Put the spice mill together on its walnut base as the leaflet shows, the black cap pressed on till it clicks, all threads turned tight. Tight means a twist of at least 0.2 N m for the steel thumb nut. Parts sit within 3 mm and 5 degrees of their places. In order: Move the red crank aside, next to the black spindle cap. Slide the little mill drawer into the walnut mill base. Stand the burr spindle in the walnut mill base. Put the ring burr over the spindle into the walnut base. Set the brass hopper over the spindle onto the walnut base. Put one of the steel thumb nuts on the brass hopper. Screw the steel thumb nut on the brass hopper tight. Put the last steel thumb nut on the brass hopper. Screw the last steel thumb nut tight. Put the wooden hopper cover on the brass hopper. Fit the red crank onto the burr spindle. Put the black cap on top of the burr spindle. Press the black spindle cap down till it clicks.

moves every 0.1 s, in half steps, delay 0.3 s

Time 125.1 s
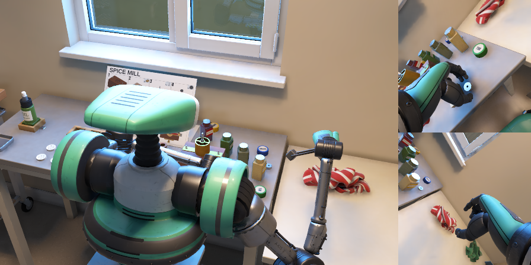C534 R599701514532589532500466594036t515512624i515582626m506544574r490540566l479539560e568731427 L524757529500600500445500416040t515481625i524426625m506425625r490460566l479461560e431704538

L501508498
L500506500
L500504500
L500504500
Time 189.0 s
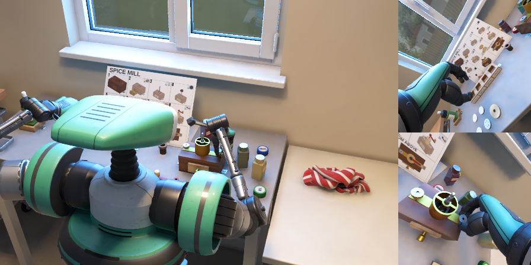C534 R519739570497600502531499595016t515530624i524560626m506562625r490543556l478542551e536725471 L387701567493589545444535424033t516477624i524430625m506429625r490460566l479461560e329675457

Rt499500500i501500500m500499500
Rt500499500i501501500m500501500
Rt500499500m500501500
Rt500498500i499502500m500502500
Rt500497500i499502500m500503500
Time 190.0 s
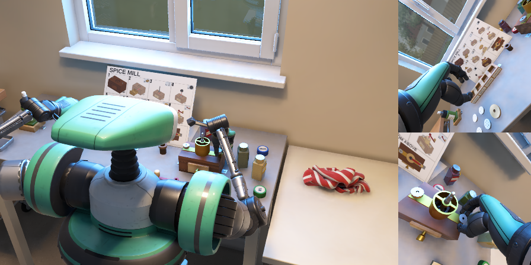C534 R519739569497600502531499595026t515525624i524566626m506568625r490542557l478541551e536725471 L387701567493589545444535425033t516477624i524430625m506429625r490460566l479461560e329675457

R531496505496500495500r500500502l500500502
R529496513494500495500r500500502l500500502
R502496521497500496500r500499502
R470498523e495480522
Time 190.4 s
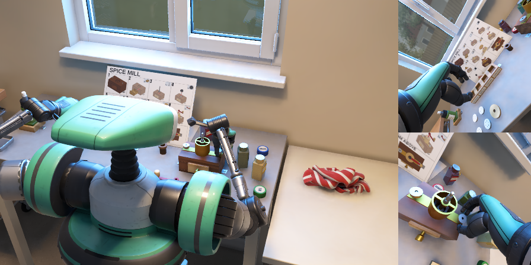C534 R519739570497600502531499595033t515523624i524571625m506571625r490541563l479540557e536725471 L387701567493589545444535425033t516477624i524430625m506429625r490460566l479461560e329675457

R452498518e502476519
R451500499t505505499e505488507
R455500470t507509499e505508489
R479502453
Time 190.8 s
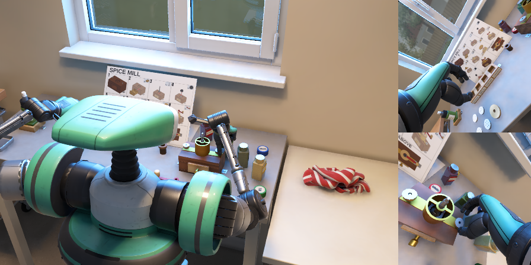C534 R520739573500600499531500595038t509517625i524570625m506571625r490540565l478540559e536721474 L387701567493589546444535425033t516477624i524430625m506429625r490460566l479461560e329675457

R509498457t501501500
R536500469
R555502476t499499501m498494499
R555502497m497488498
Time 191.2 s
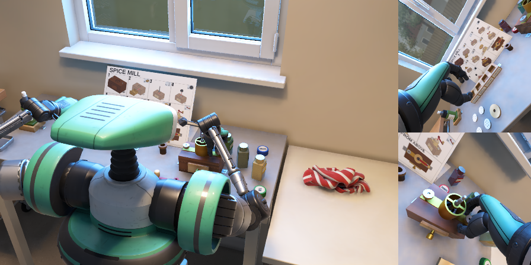C534 R513739569500600500531500595031t516524624i524570625m507571625r490540565l478540559e538722473 L387701567494589545444535424033t516477624i524430625m506429625r490460566l479461560e329675457

R545502526m499487497
R520500544i498491499m500497499
R490498542i499497500m500501500
R467500530i500500501
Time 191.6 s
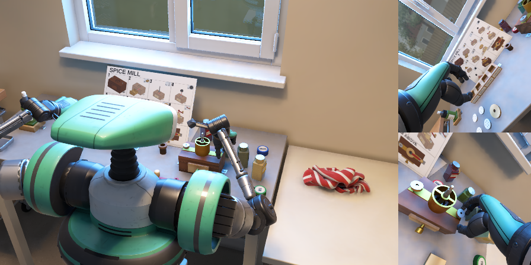C534 R522739566500600500530500595034t515523625i525575626m506570625r490540565l478540559e542723469 L387701567494589545444534424033t516477624i524430625m506429625r490460566l479461560e329675457

R455500517m500502501
R452500498t506504500i500501500
R455500470t509508499
R478500455
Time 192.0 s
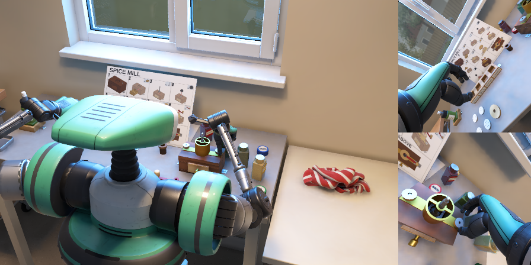C534 R521739573500600499531501595037t508518625i524570626m506570625r490540565l478540559e539719474 L387701567493589546444535425033t516477624i524430625m506429625r490460566l479461560e329675457

R509500457t501501500
R536500469t499499500
R555502476m499494498
R554502496m498487497
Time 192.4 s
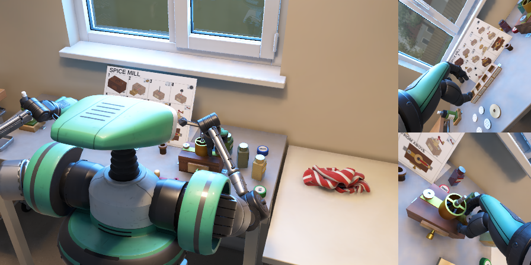C534 R513739569500600500531500595032t516524624i523570625m506571626r490540566l478540559e537722473 L387701567493589545444535424033t516477624i524430625m506429625r490460566l479461560e329675457

R547502526i498493499m499487497
R520502544i498491499m500496499
R491500543m501501500
R467500530i501500500m501503501
